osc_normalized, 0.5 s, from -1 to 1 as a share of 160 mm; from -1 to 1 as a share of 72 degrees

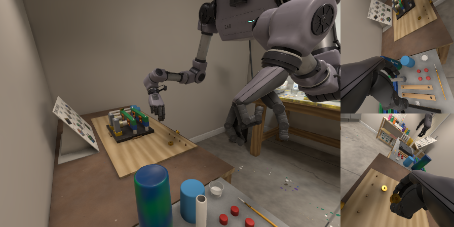R 370 -261 148, 0 0 -100, 24 97 0, 21, tips 14 28 124, 22 65 126, 5 64 125, -12 42 56, -28 39 51. L 449 343 298, 4 38 -93, -52 80 30, 65, tips 15 -7 125, 24 -86 125, 5 -87 125, -11 -40 66, -27 -37 60. Base. Camera 772 510 466, -49 -81 -32, -84 53 -5

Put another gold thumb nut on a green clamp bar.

[0.111, -0.478, 0.075, 0.005, -0.005, 0.265, 0.88, -0.003, -0.013, 0.007, 0.000, 0.007, 0.003, 0.000, 0.008, 0.005, -0.001, 0.008, 0.001, 0.000, 0.000, 0.000, 0.000, 0.000, 0.000, 0.000, 0.000, 0.000, -0.35, 0.000, 0.000, 0.000, 0.000, 0.000, 0.000, 0.000, 0.000, 0.000, 0.000, 0.000, 0.000, 0.000, 0.000, 0.000, 0.000, 0.000, 0.000]
